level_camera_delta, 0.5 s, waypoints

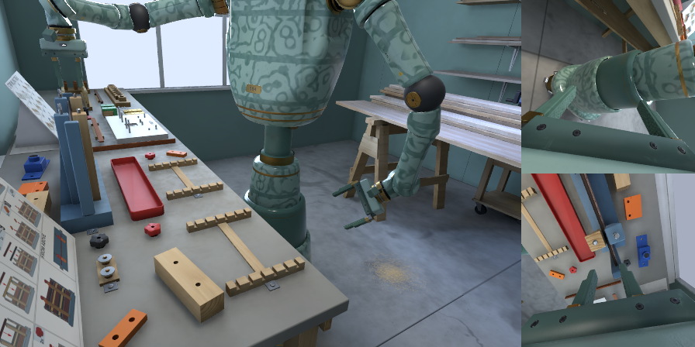R -565 152 995, -2 100 1, -93 -1 -38, 40. L 294 519 933, -75 62 24, -23 -58 78, 110. Base. Camera 1258, 2 39 92, 100 -4 0

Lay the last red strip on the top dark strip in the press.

R508532588499561507500 L500500500
